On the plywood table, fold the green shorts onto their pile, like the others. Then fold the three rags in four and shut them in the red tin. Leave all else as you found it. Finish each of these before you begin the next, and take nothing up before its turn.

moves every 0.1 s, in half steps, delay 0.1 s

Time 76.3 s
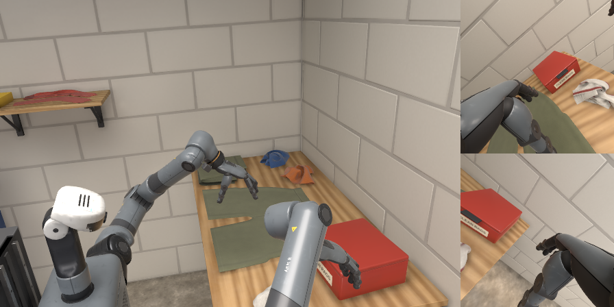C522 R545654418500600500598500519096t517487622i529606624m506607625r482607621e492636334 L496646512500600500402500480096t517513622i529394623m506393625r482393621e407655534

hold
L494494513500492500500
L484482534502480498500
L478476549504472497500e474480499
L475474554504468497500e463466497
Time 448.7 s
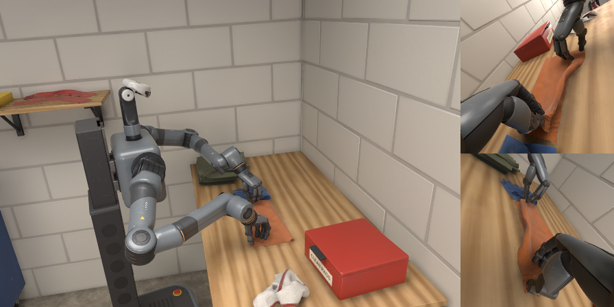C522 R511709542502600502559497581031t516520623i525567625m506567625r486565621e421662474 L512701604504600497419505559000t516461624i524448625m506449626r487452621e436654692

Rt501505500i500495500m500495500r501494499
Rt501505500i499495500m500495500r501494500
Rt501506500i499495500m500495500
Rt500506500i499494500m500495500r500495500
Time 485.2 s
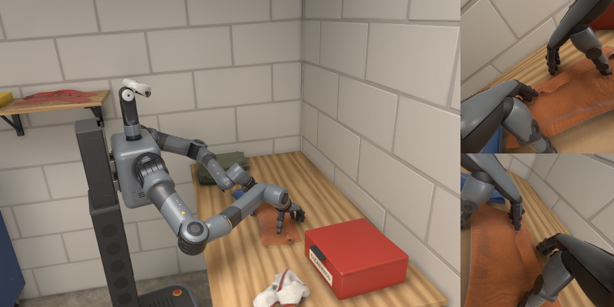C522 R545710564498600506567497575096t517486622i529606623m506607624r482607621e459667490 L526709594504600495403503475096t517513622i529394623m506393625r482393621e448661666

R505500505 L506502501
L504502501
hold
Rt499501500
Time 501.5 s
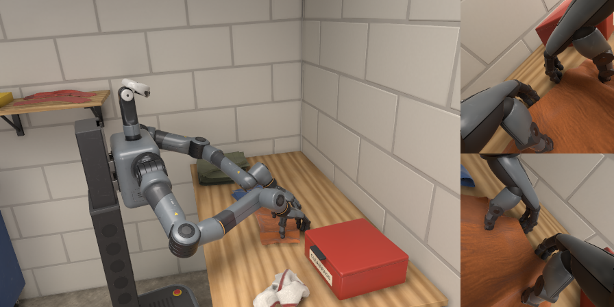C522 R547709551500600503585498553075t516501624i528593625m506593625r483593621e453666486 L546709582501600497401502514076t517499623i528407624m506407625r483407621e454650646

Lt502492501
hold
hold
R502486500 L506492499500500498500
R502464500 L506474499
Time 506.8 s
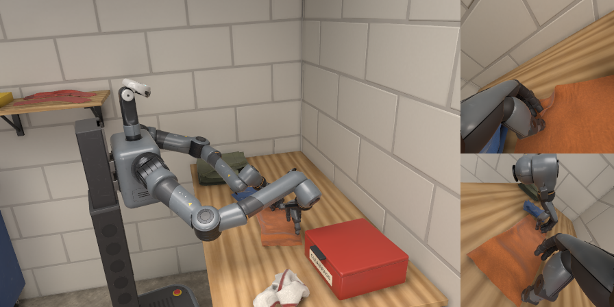C522 R548697543500600504489496599070t517503624i527590625m506590625r483591621e471659495 L538709599507600501415506447012t516467623i525439624m506438624r486438621e453653654

L507512505498498502500t502520500i502481500m500486500r499489500
L507512505498498502500t502526499i502475499m500482500r499488500
L506512501t502533499i503472498m500477500r499486501
L504512501500500502500t501538497i503470496m500472499r499484501
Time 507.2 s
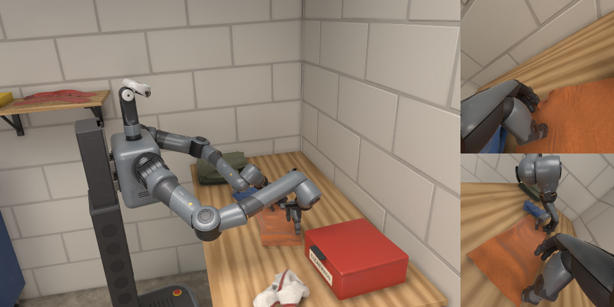C522 R548697544500600504489496599070t517503624i527590625m506590625r483591621e471659495 L540709601506600500415505447050t518484622i527414624m506420624r485424621e453653654

L502512502t501537495i502479497m500472497r498483500
L504512501500500502500t501527494i500497501m500488499r499487499
L504508501t500514496i499508503m500502501
L504504503t499503499m500508502
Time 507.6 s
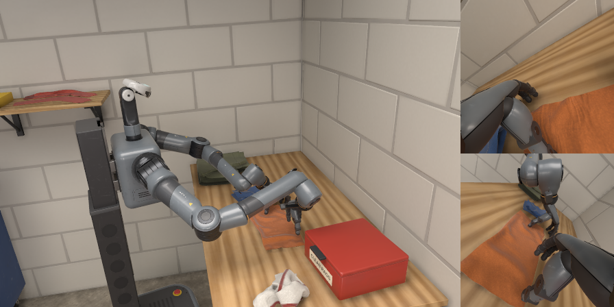C522 R548697543499600504489496599070t517503624i527590625m506590625r483591621e471659495 L541710601504600500415503447096t519521617i529400623m506398623r483406621e453653653

L504504503498500500500t498489504m500509502
R500500500 L504506503t498483506i500502501m500509502
L504506503t499483505m500508501
L504508501t500485503m500508501
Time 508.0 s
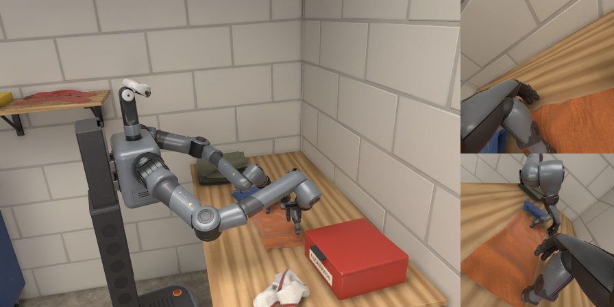C522 R548697543500600504489496599070t517503624i527590625m506590625r483591621e471659495 L542709602505600499415504447091t517511621i528405625m506404624r483405621e453653653

L504510503t500486502m500506501
L507510505t501487502
L507510505500498502500t501489502
L507512505t501490502
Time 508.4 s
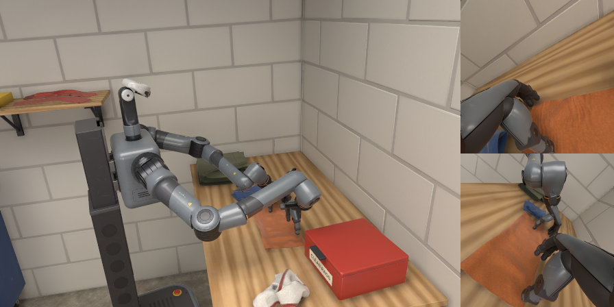C522 R548697543500600504489496599070t517503624i527590625m506590625r483591621e471659495 L543709602504600499415502447078t516502623i528405625m506410625r483405621e453653652

L507512505t501492501m500499500
L507512507500500500500m500497500
L507512507m500495500
L507514507m500494500
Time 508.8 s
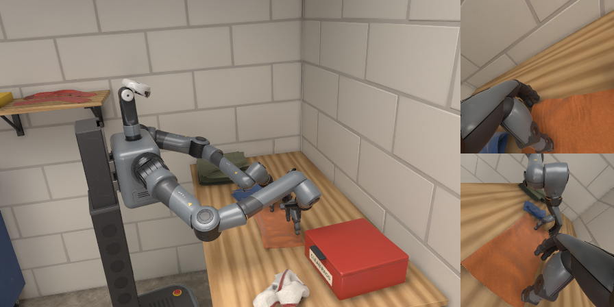C522 R548697543500600504489496599070t517503624i527590625m506590625r483591621e471659495 L544709603503600499415502447076t517500624i528405625m506410625r483405621e453652651

L507514507t501495501m500494500
L507512507
Lm500495501
hold
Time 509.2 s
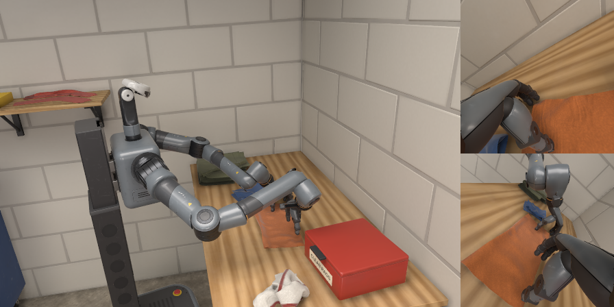C522 R548697543500600504489496599070t517503624i527590625m506590625r483591621e471659495 L545709603503600498415502447079t517501624i528405625m506406625r483405621e453652651

hold
L503514504m500497500
R502502502t500495500i501506500m500506500r500505500 L503506504
R499504506t500492500i501508500m500508500r499507500 L503484504t501495501
R494506513m500507500 L499462506502504498500t501496500
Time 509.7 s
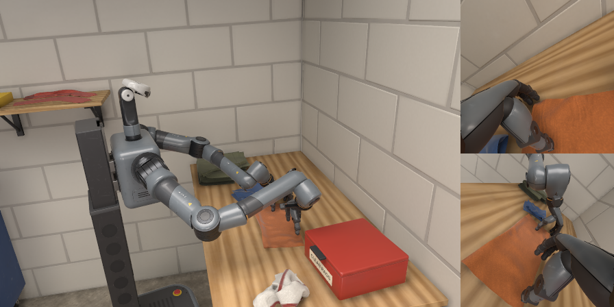C522 R548697544499600504489496599079t517499624i528595625m506595625r483595621e470659495 L545708604503600499415502447077t517497624i528405625m506403625r483405621e454652651

R489504520 L487458512501516496500t500501500m500502500
R487502524500502498500 L474464518501526494500t499505499e493482572
R487504526r500501500 L471472522503532494500e486484579
R487506526498502500500 L473474522503532494500
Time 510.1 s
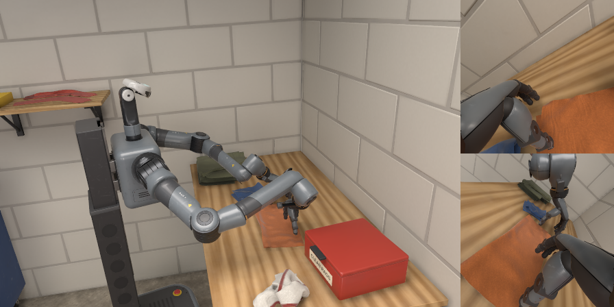C522 R546698548500600504490496599086t517495624i528598625m506598625r483598621e469660494 L541700607507600500408506462079t517500624i528405625m506404625r483405621e452648665

R489506526498502500500 L473474522503532496500
R489504524 L473474522503532496500t500501500
R489504524500502500500 L473474522501532496500
R487504526 L473474522501532496500
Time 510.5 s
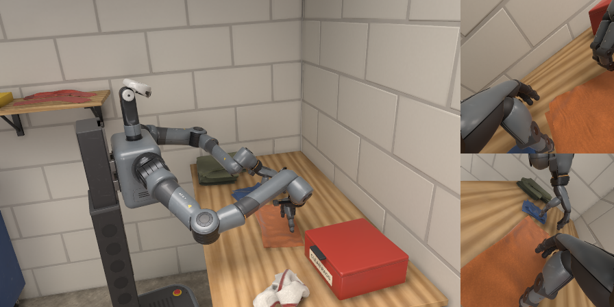C522 R544699554500600503492497600086t517495624i528598625m506598625r483598621e469662494 L536694612511599500402511485080t517501624i528405625m506404625r483405621e447647679

R489506526498502500500 L471474522503532494500
R489506524 L470476520501532494500
R489508524500502500500 L472478520499532494500
R487512526 L472480520499532494500e464482549
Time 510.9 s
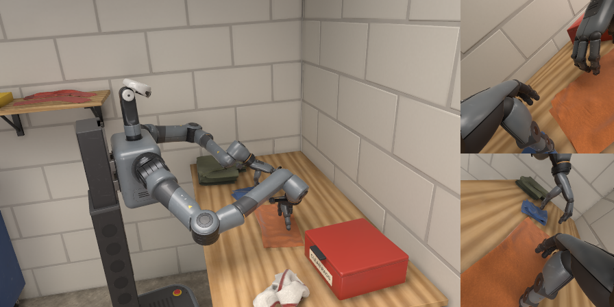C522 R541701559500600502493498600086t517495624i528598625m506598625r483598621e468663495 L530689616515599498402516510080t517502624i528405625m506404625r483405621e440645691

R487512526 L472482520497532494500
R487512526500500502500 L472482518497532494500
R489512526 L472482518497532494500
R489512526 L472482520497532494500
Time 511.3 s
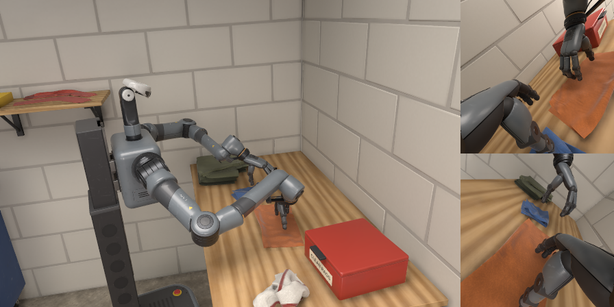C522 R539704565499600502493498600086t517495624i528598625m506598625r483598621e468665496 L524685620519598493408520533080t517502624i528405625m506404625r483405621e432641700

R487512526 L472482520497532494500
R487512526 L472482518497532496500
R487512526e503502504 L472482518497534496500
R489510522500502502500 L476484517497530494500
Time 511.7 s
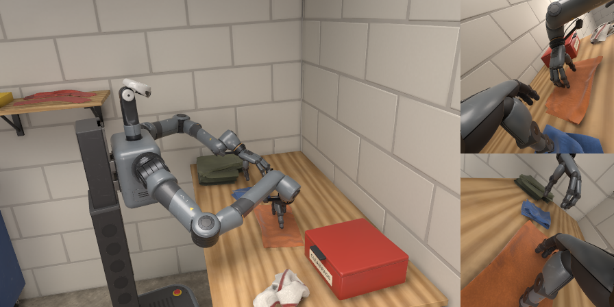C522 R536706570499600502493498600086t517495624i528598625m506598625r483598621e468666497 L518681624520597486420524554080t517502624i528405625m506404625r483405621e424635707

R495504511 L485492510
R499502504 L496498503500504500500
L500500500
hold
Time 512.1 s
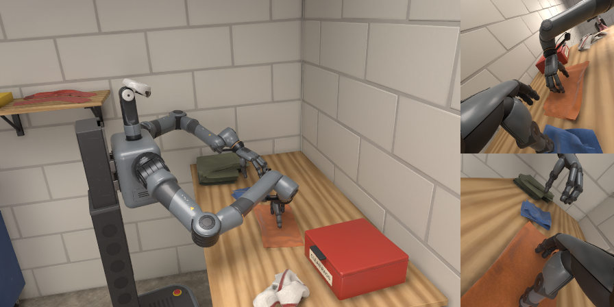C522 R535707572498600502494498600086t517495624i528598625m506598625r483598621e469666497 L516680625520597484424526559080t517502624i528405625m506404625r483405621e422632708

R500502500
R498510500 L500500500
R500520500
R500520500
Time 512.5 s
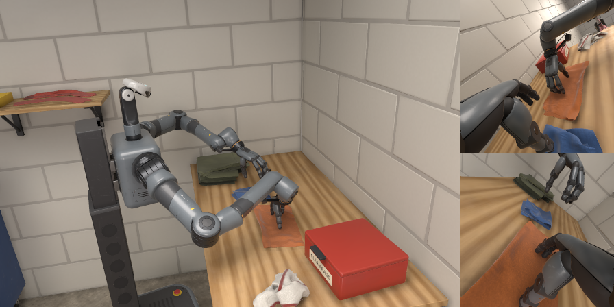C522 R535709572498600502494498600086t517495624i528598625m506598625r483598621e468667497 L516680625520597484424526559080t517502624i528405625m506404625r483405621e422632708

R500512500t500499500i500501500
R500512498t499503501i500499500m500499500r500495500
Rt500508501i500496500m500497500
Rt500513502i500493501m500496500
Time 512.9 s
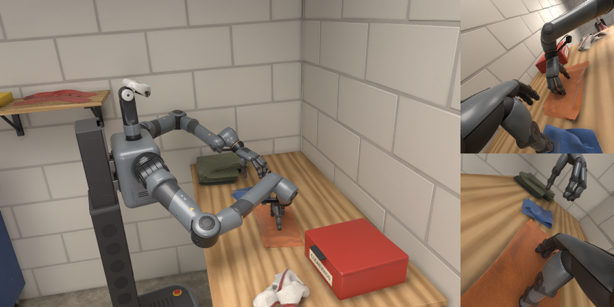C522 R535710572499600501494499600085t517496624i528596625m506597624r483594621e468667498 L516680625520597484424526559080t517502624i528405625m506404625r483405621e422632708

Rt500515502i500493501m500496500r500498500
Rt500512501i500496501r500498500
Rt500508500i500499500
Rt500504500i500501500
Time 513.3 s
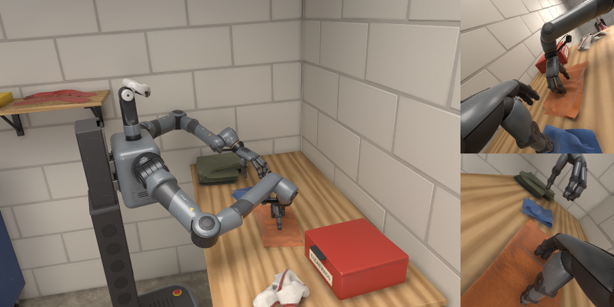C522 R536709572499600501494499600075t517501625i528591626m506594624r483592621e468667497 L516680625520597484424526559080t517502624i528405625m506404625r483405621e422633708

Rt500503500i500502499r500498500
Rt500502500
Rt500501500i500502499
Rt501513500i500495500m500496500r500499500
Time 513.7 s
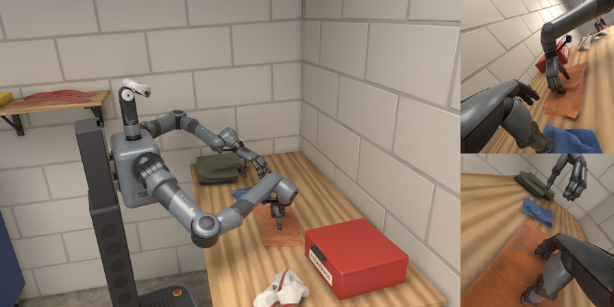C522 R536710572499600501494499600077t517499624i528593625m506593624r484590621e468667498 L516680625520597484424526559080t517502624i528405625m506404625r483405621e422633708

R500510500t501529499i499485501m500492500r500498500
Rt503545494i498477499m500487499
Rt503542492i498479498m500487499r500495500
Rt504537487i498476494m500480497r501491500
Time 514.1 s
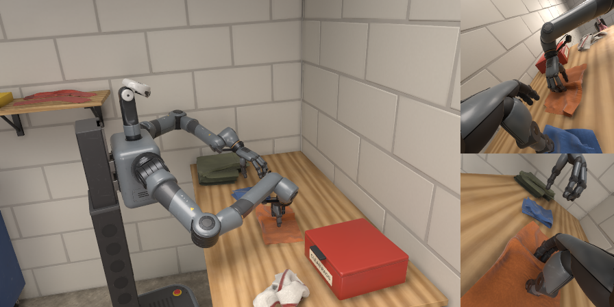C522 R536710572499600501494499600025t518536621i526573625m506581624r484588621e469667498 L516680625520597484424526559080t517502624i528405625m506404625r483405621e422633708

Rt502523489i498477493m500479497r501486500
Rt501514493i498481494m500482497r501484500
Ri499483495m500487498r501483500
Rt501512494i499482494m500488497r501487500
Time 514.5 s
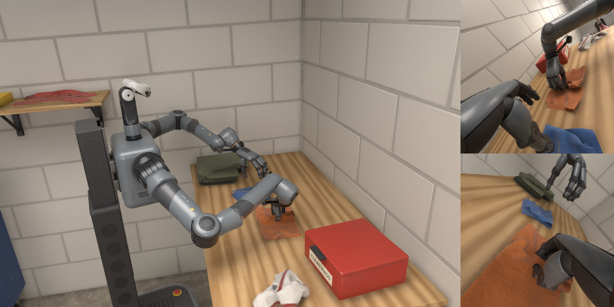C522 R536710572498600502494497600000t519548616i525564623m506566623r485570621e468668498 L516680625520597484424526559080t517502624i528405625m506404625r483405621e422633708

Rt502514493i498481493m500488497r501491500
Rt502515493i498480493m500488497r500494500
Rt502516492i498479493m500488496
R499508496t502517492m500488496r500497500
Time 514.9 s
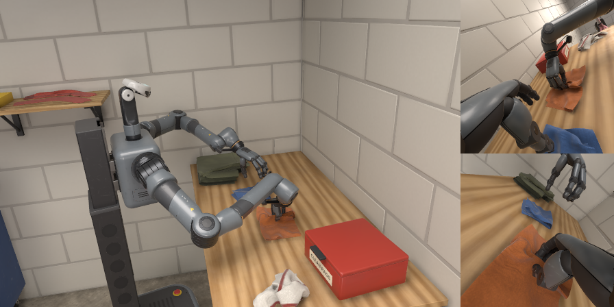C522 R535710572498600503494497600000t519548617i525563624m506563624r486560621e468668498 L516680625520597484424526559080t517502624i528405625m506404625r483405621e422632708

Rt502518490i498478491m500487495r500497500
Rt502519490i498477491m500487495r500497500
hold
Rr500498499
Rt502520489i498476490m500487495r500498499
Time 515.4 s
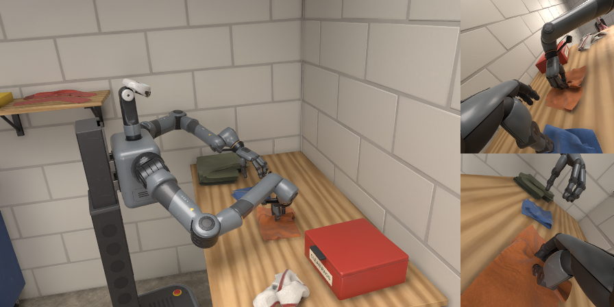C522 R535709572499600503494497600000t519549617i525562625m506561625r487556621e468668498 L516680625520597484424526559080t517502624i528405625m506404625r483405621e422633708

hold
Rm500486495r500498500
hold
R499510496500500500500t503521489i498475490m500486494
Rr500499500
R501508496r500499500
Rt503522488i498474489m500486494r500498500
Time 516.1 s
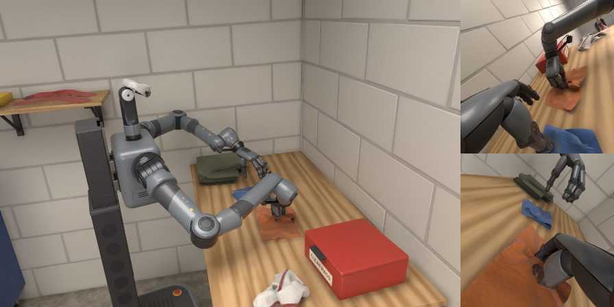C522 R535709572499600504494496600000t519549618i525563625m506560625r487554621e468668497 L516680625520597484424526559080t517502624i528405625m506404625r483405621e422633708

Rm500485494
R499508496500500502500
Rt503523487m500485493
Ri498473488r500499500
R500508498500500500500m500485493
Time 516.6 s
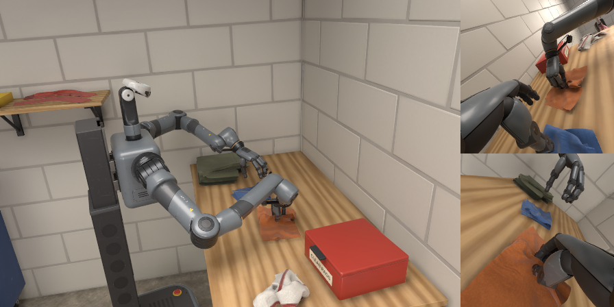C522 R535709572498600505494495600000t519549618i525562626m506560626r487553621e468668497 L516680625520597484424526559080t517502624i528405625m506404625r483405621e422633708

hold
hold
hold
R500498498
R500486498
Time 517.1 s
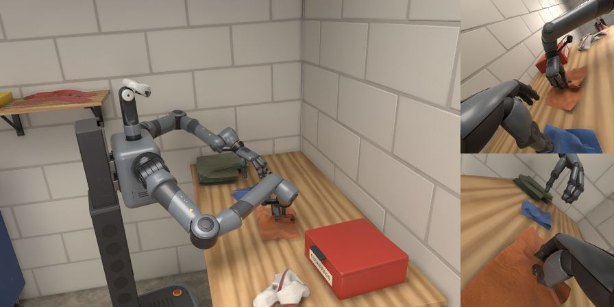C522 R535709572499600505494495600000t519549618i525562626m506560626r487553621e468668497 L516680625520597484424526559080t517502624i528405625m506404625r483405621e422633708

R500476498
R500468498
R500462500
R500458502
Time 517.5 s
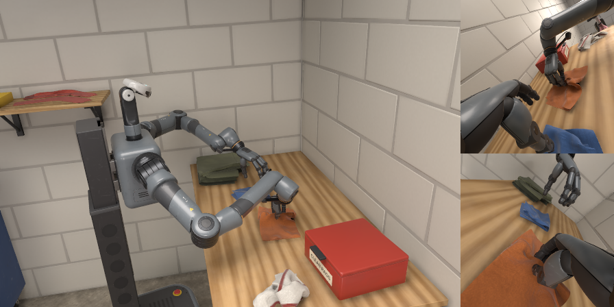C522 R535704572499600504494495600000t519549618i525562625m506559625r487553621e468666496 L516680625520597484424526559080t517502624i528405625m506404625r483405621e422632708

R500456500
R500456500
R500454500
R498456500
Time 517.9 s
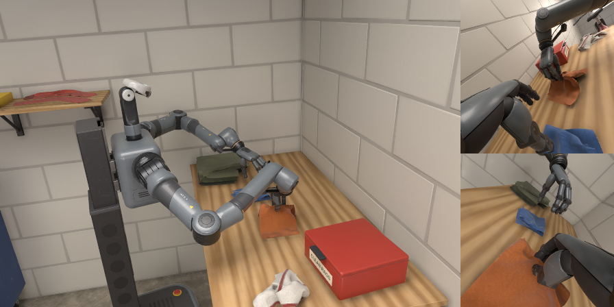C522 R536694572499600504494495600000t519549618i525562625m506559625r487553621e470663496 L516680625520597484424526559080t517502624i528405625m506404625r483405621e422632708

R498472500
hold
R500500500
hold
R500500500
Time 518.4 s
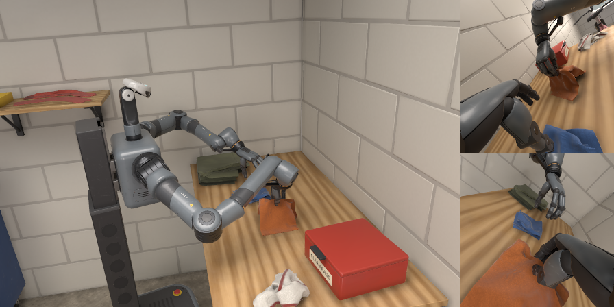C522 R535690572498600504494495600000t519549618i525562625m506559625r487553621e470661496 L516680625520597484424526559080t517502624i528405625m506404625r483405621e422633708

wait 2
R500478500
R500454500
R502442502498506500500
R504442503494514501500
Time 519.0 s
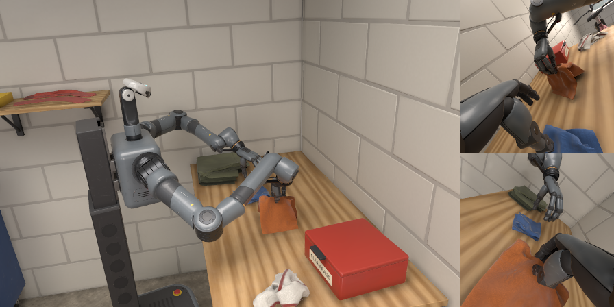C522 R536683572498600504495496600000t519549618i525562625m506559625r487553621e472659496 L516680625520597484424526559080t517502624i528405625m506404625r483405621e422633708

R511446505496522501500
R513450506498524500500
R509470505500516500500
Rr500499500
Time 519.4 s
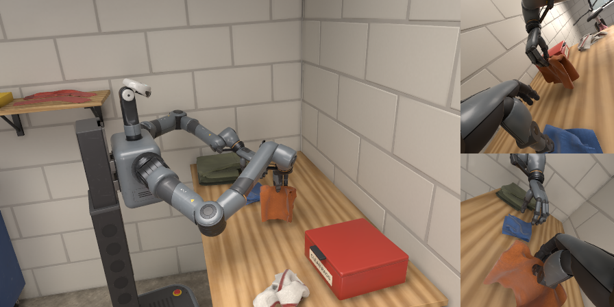C522 R538672573499600502509498600000t519549618i525562625m506559625r487553621e474654496 L516680625520597484424526559080t517502624i528405625m506404625r483405621e422633708

R500500500m500486493
hold
hold
hold
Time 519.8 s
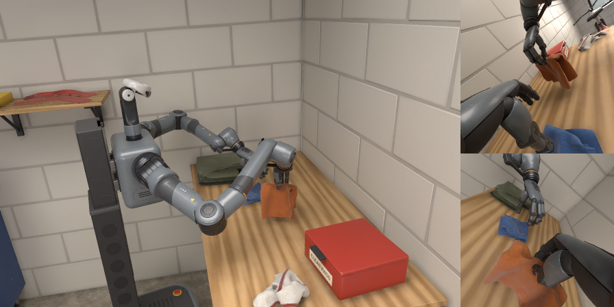C522 R538672573499600502511498599000t519549618i525562625m506559625r487552621e474655496 L516680625520597484424526559080t517502624i528405625m506404625r483405621e422633708

hold
hold
hold
hold
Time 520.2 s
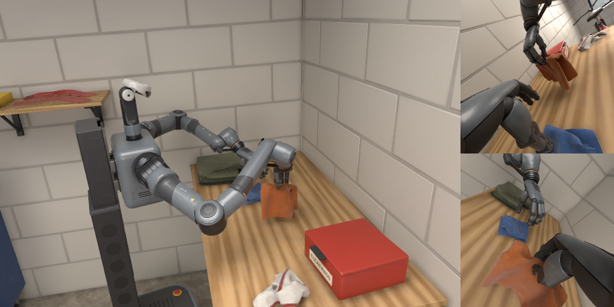C522 R538672573499600502511498599000t519549618i525562625m506559625r487552621e474655496 L516680625520597484424526559080t517502624i528405625m506404625r483405621e422633708

hold
hold
hold
hold
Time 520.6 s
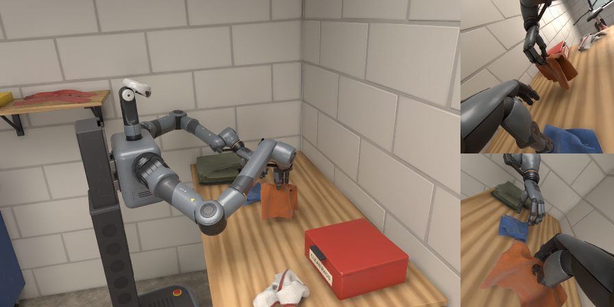C522 R538672573499600502510498599000t519549618i525562625m506559625r487552621e474655496 L516680625520597484424526559080t517502624i528405625m506404625r483405621e422633708

hold
hold
hold
hold
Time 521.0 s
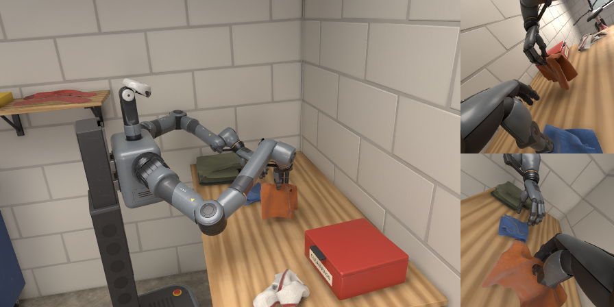C522 R538672573499600502510498599000t519549618i525562625m506559625r487552621e474655496 L516680625520597484424526559080t517502624i528405625m506404625r483405621e422633708

hold
hold
hold
hold
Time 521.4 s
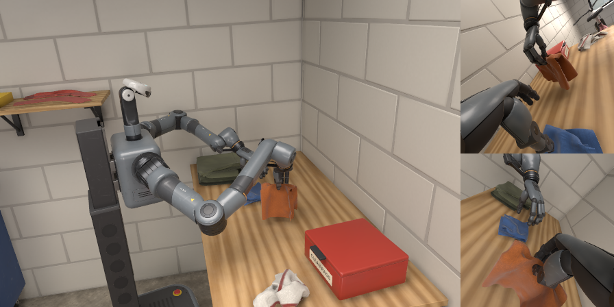C522 R538672573499600502510498599000t519549618i525562625m506559625r487552621e474655496 L516680625520597484424526559080t517502624i528405625m506404625r483405621e422633708

hold
hold
hold
hold
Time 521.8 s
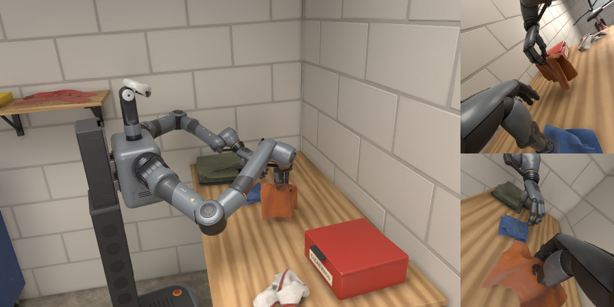C522 R538672573499600502510498599000t519549618i525562625m506559625r487552621e474655496 L516680625520597484424526559080t517502624i528405625m506404625r483405621e422633708

R502500502496512501500
R505500505492522501500
R503500506492528501500
R503502506492528501500
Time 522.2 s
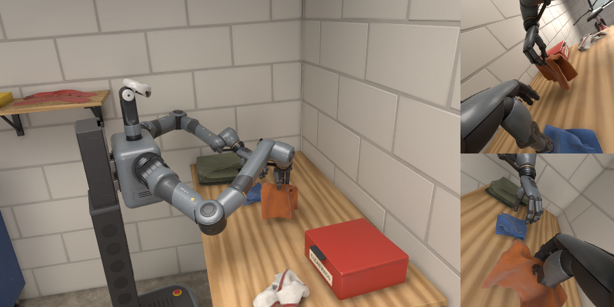C522 R539672574498600499521502598000t519549618i525562625m506559625r487552621e474653495 L516680625520597484424526559080t517502624i528405625m506404625r483405621e422633708

R503502506492528503500
R505500505492528503500
R505502505492528501500
R505502505492526501500
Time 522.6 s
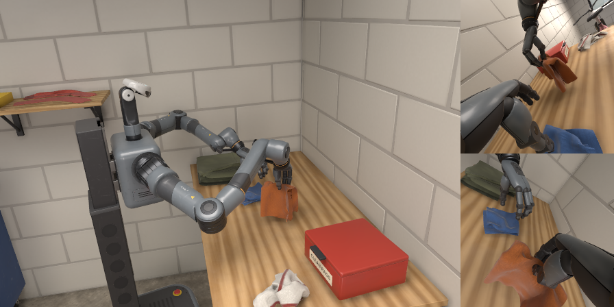C522 R539673574495600493541508591000t519549618i525562625m506559625r487552621e474652495 L516680625520597484424526559080t517502624i528405625m506404625r483405621e422633708

R503500506492528501500
R503502506492528501500
R505504505493528505500
R507506505493528507500
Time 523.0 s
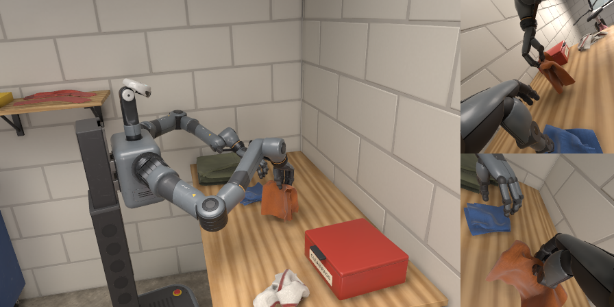C522 R540673575492599489559514580000t519549618i525562625m506559625r487552621e476650497 L516680625520597484424526559080t517502624i528405625m506404625r483405621e422633708

R507508507493530509500
R507508505493530509500
R507506505493530509500
R507508505493528509500
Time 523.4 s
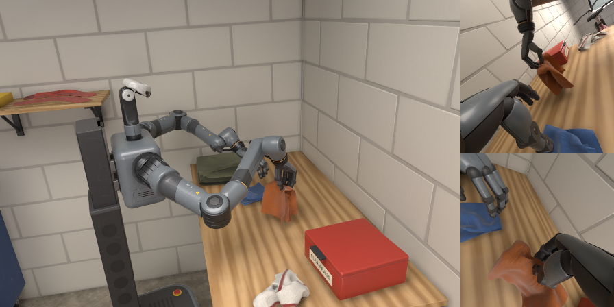C522 R541675576482597487574522564000t519549618i525562625m506558625r487552621e479650501 L516680625520597484424526559080t517502624i528405625m506404625r483405621e422633708

R507508505493528507500
R507508505493530509500
R507506505493530509500
R509506505493528507500
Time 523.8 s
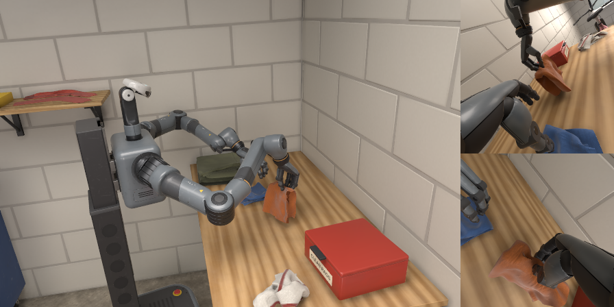C522 R543677578473595487584530545000t519549618i525562625m506558625r487552621e482650505 L516680625520597484424526559080t517502624i528405625m506404625r483405621e422633708

R517512510495516505500
R530516514497506504500
R536516515
R536516515498500502500
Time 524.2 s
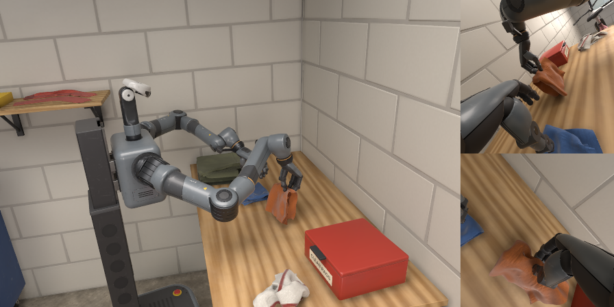C522 R547679580467594486587535535000t519549618i525562625m506558625r487552621e486651512 L516680625520597484424526559080t517502624i528405625m506404625r483405621e422633708

R534518516
R536516515500500502500
R536520515
R536524515
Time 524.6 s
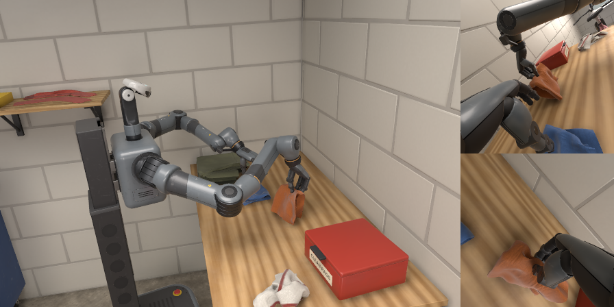C522 R555683583465593486586537535000t519549618i525562625m506558625r487552621e490651519 L516680625520597484424526559080t517502624i528405625m506404625r483405621e422633708

R534528516
R534526516
R534526516
R534524514
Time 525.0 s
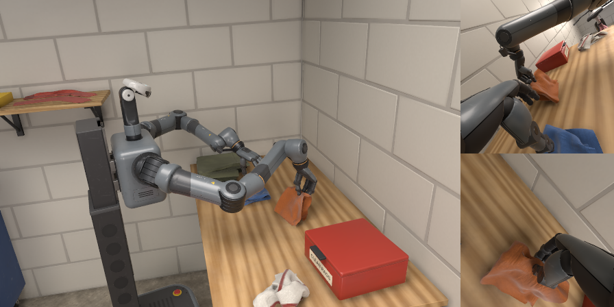C522 R563689586465593486586537535000t519549618i525562625m506558625r487552621e492652527 L516680625520597484424526559080t517502624i528405625m506404625r483405621e422633708

R521516509
hold
hold
hold
